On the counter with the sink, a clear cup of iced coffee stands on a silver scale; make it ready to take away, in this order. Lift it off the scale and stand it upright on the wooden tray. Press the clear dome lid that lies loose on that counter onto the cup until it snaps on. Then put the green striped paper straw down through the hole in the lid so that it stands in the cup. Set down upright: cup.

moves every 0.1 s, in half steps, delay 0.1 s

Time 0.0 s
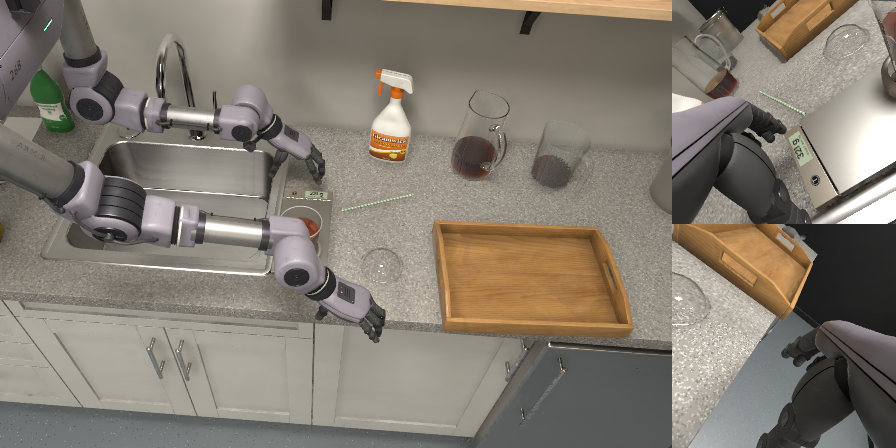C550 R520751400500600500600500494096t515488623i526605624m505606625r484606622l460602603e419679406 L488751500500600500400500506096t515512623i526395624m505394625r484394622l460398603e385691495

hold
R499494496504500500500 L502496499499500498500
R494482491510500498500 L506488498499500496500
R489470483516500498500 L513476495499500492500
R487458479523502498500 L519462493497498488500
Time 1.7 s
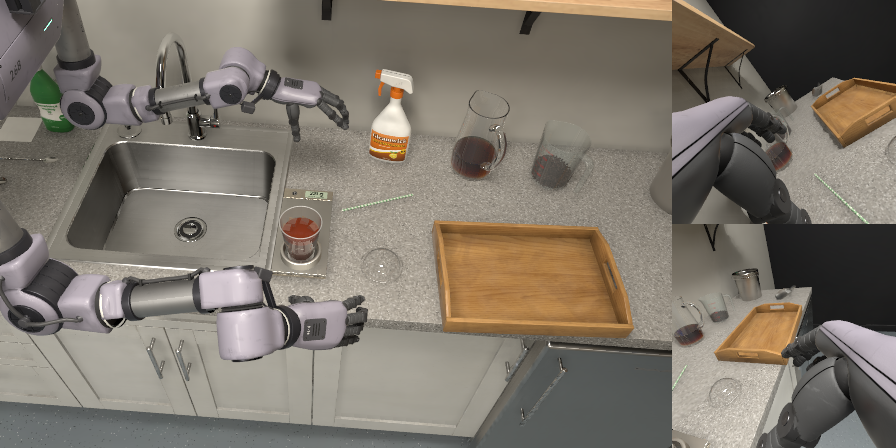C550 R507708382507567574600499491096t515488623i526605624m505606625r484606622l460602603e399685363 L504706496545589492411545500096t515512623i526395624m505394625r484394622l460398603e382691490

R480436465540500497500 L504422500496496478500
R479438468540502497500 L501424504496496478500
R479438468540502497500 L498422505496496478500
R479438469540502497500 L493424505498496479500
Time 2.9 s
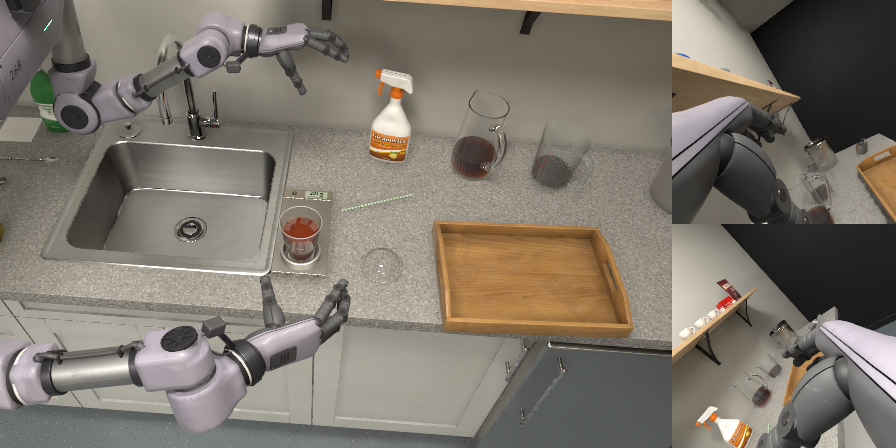C550 R498679370511517598599500489096t515488623i526605624m505606625r484606622l460602603e387670333 L503674498570571491429570492096t515512623i526395624m505394625r484394622l460398603e381690485

hold
B501497501
B503490503
B506479507
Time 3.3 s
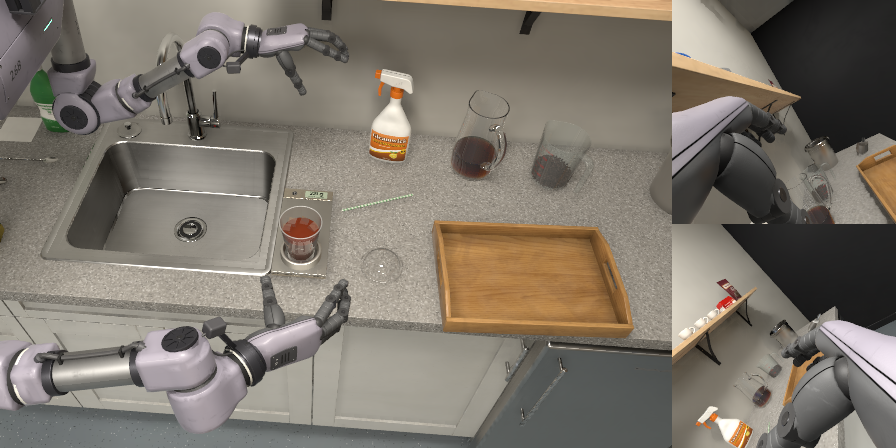C550 R499680370511517598599500489096t515488623i526605624m505606625r484606622l460602603e387670332 L503674497570571491429570492096t515512623i526395624m505394625r484394622l460398603e381690484

B510469511
B513459514
B516450516
B518443519
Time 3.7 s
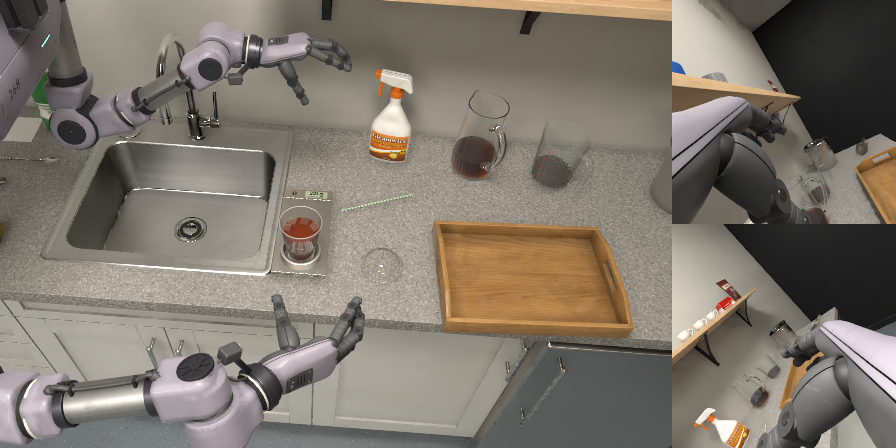C550 R505680359507517598600500493096t515488623i526605624m505606625r484606622l460602603e396670316 L505674486571571494429570489096t515512623i526395624m505394625r484394622l460398603e383690468

B520438521
B521434523
B522432523
B522432523
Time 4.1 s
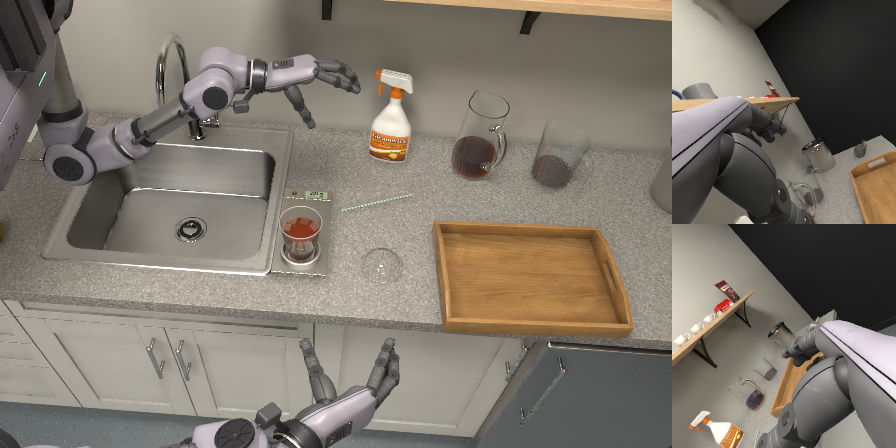C550 R518679340501517599600500499096t515488623i526605624m505606625r484606622l460602603e411670291 L509674467571571498430570485096t515512623i526395624m505394625r484394622l460398603e389690442

B522433522
B520437521
B518442520
B516449518
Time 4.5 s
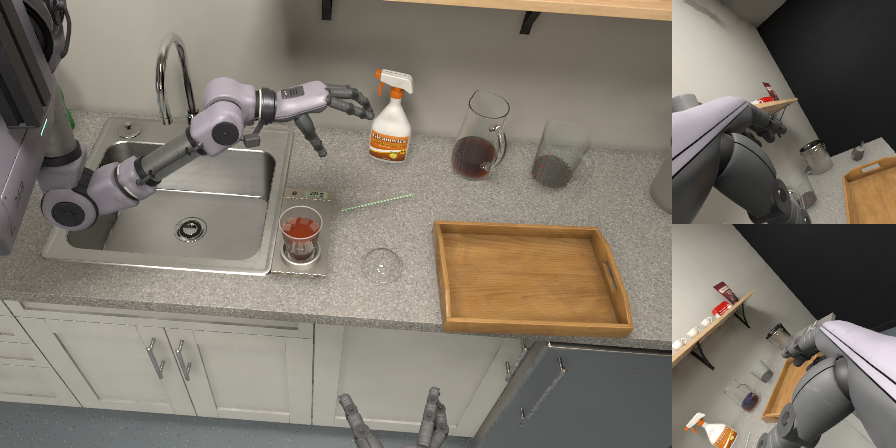C550 R531679322495517598600500505096t515488623i526605624m505606625r484606622l460602603e427670267 L515674449571571502431570480096t515512623i526395624m505394625r484394622l460398603e396690417

B515455515
R500500500 B512464512
B508474509
B504485505
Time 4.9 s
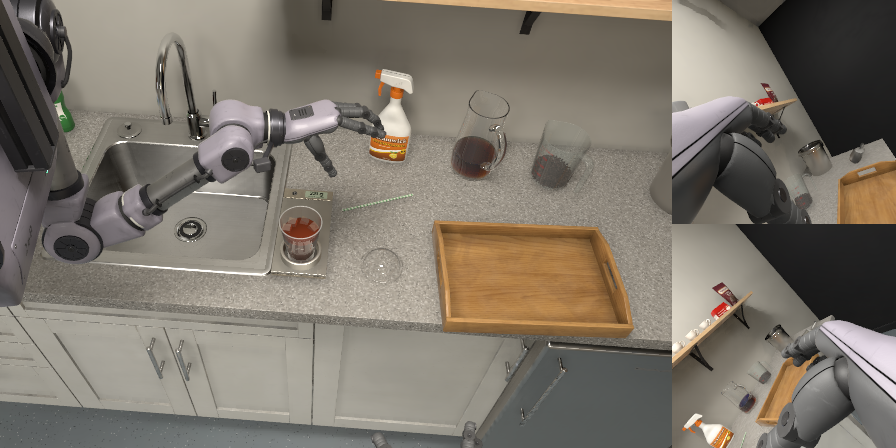C550 R540679312491517598600500509096t515488623i526605624m505606625r484606622l460602603e438670254 L519674438571571505432570478096t515512623i526395624m505394625r484394622l460398603e401690402

B501494503
B500499506
B499498515
B499496525
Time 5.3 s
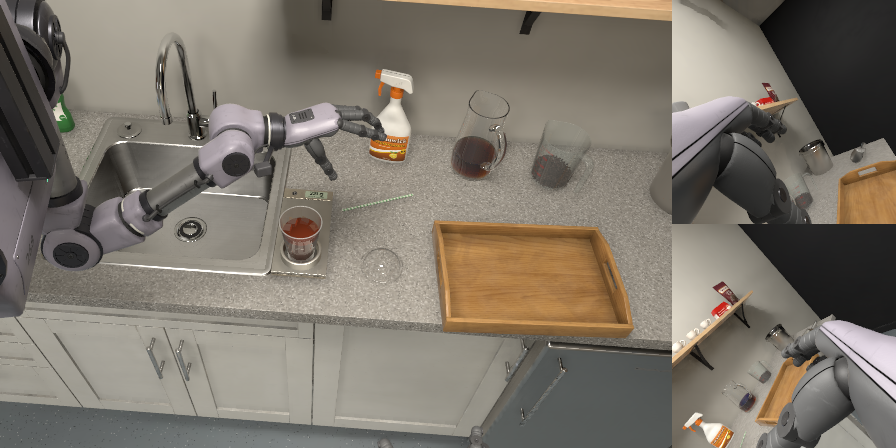C550 R541680314489517598599500511096t515488623i526605624m505606625r484606622l460602603e441670253 L518674440571571507432570476096t515512623i526395624m505394625r484394622l460398603e401690400

B499494534
B499492542
B499490551
B498489558
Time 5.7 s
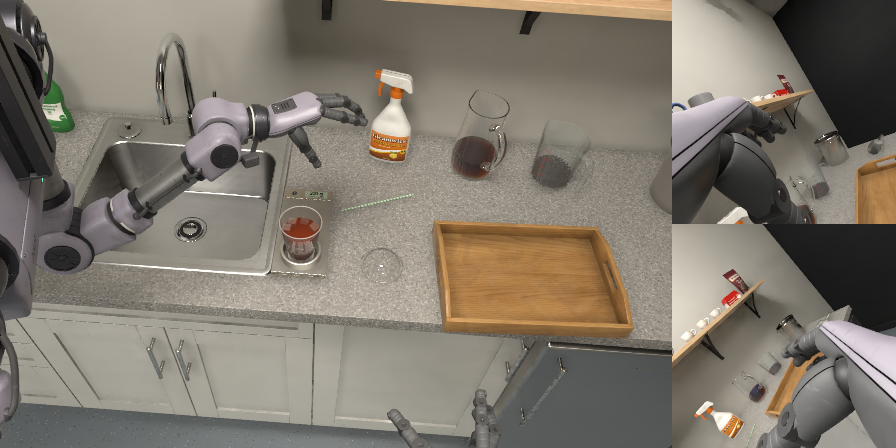C550 R545680327478517596597500522096t515488623i526605624m505606625r484606622l460602603e453670255 L508674449569571515436570469096t515512623i526395624m505394625r484394622l460398603e396690397

B498488566
B498487570
B498486576
B498486580
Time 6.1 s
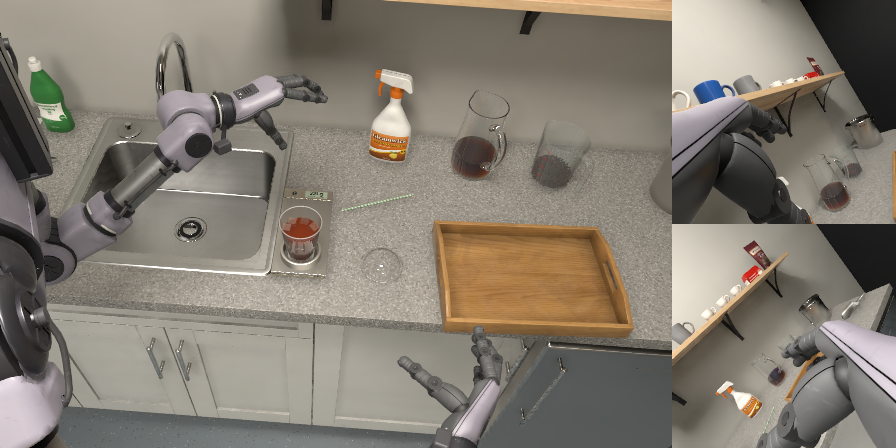C550 R549679351459517590591500541096t515488623i526605624m505606625r484606622l460602603e472670262 L488674463565571528443570457096t515512623i526395624m505394625r484394622l460398603e389690390

B498485584
B498485587
B498485586
B498484587
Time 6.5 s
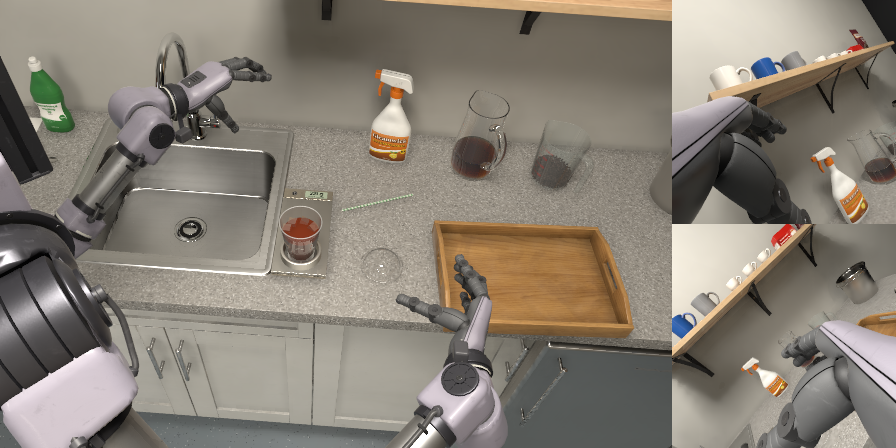C550 R547680381439517577578500562096t515488623i526605624m505606625r484606622l460602603e494670276 L460674475557571543455570444096t515512623i526395624m505394625r484394622l460398603e382690380

B498484586
B498485584
B498486581
B498487576
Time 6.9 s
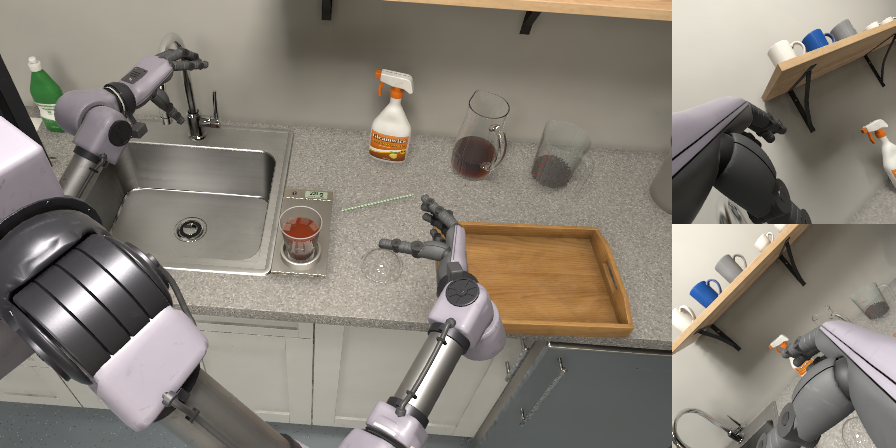C550 R537680410422517560561500579096t515488623i526605624m505606625r484606622l460602603e511670295 L431674480545571555470570435096t515512623i526395624m505394625r484394622l460398603e378690369

L500500500 B498487571
B498488566
B498489559
B498491552
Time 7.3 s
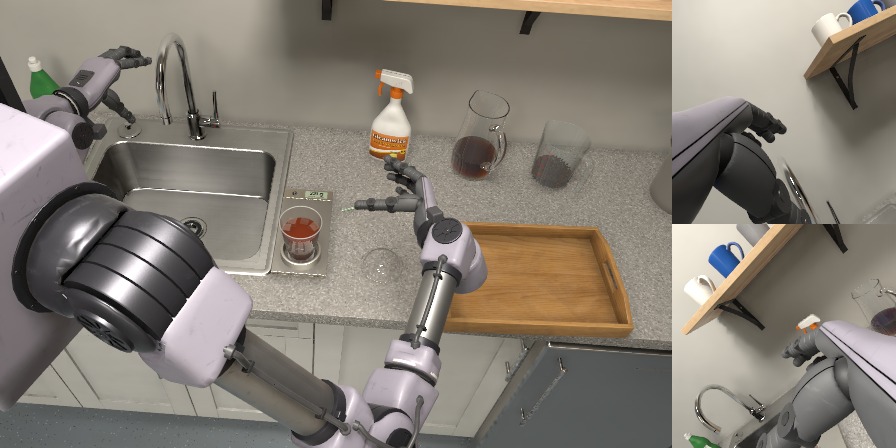C550 R525679430412517544545500589096t515488623i526605624m505606625r484606622l460602603e522670312 L408674479533571563483570430096t515512623i526395624m505394625r484394622l460398603e376690360

B499492543
B499494536
B499495527
B499497517
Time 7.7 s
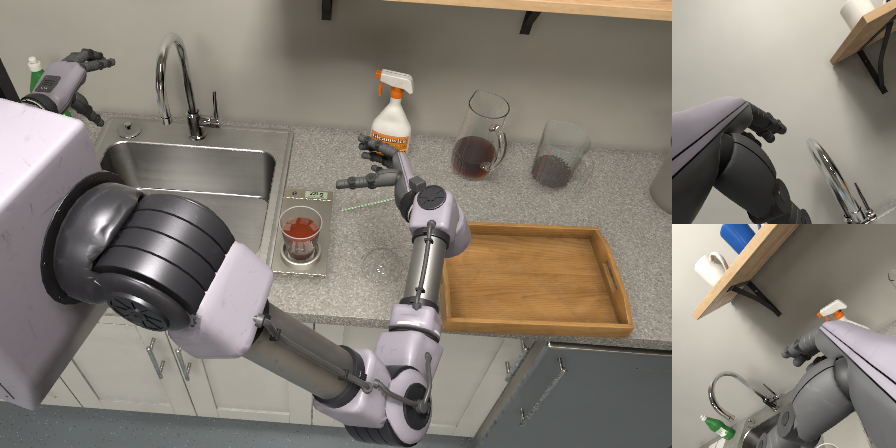C550 R517679440408517535535500594096t515488623i526605624m505606625r484606622l460602603e526670323 L395674476526571566490570429096t515512623i526395624m505394625r484394622l460398603e377690354

B500499507
hold
hold
hold
